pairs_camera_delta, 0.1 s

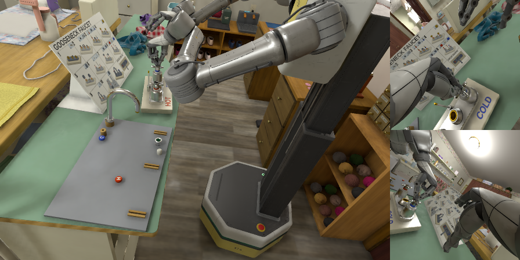R -185 -482 1197, -50 86 13, -44 -12 -89, 104, tips 9 -10 133, 25 112 135, 6 113 135, -11 113 131. L -171 -311 1091, -14 73 67, 92 35 -20, 0, tips 18 -45 134, 25 -53 135, 7 -53 134, -11 -44 64. Base. Camera 1479, 12 -75 -66

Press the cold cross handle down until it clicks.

R: position x=-1 y=+0 z=+0 rotation rx=+0.0 ry=+0.0 rz=+0.0 thumb thumb_x=+0 thumb_y=+0 thumb_z=+0 index index_x=+0 index_y=+0 index_z=+0 middle middle_x=+0 middle_y=+0 middle_z=+0 ring ring_x=+0 ring_y=+0 ring_z=+0 | L: position x=+0 y=+5 z=+2 rotation rx=-0.6 ry=+0.3 rz=-0.4 thumb thumb_x=+1 thumb_y=-11 thumb_z=-4 index index_x=-1 index_y=+4 index_z=-2 middle middle_x=+0 middle_y=+3 middle_z=-1 ring ring_x=+0 ring_y=-1 ring_z=-2 | base forward=+0 left=+0 turn_left=+0.0
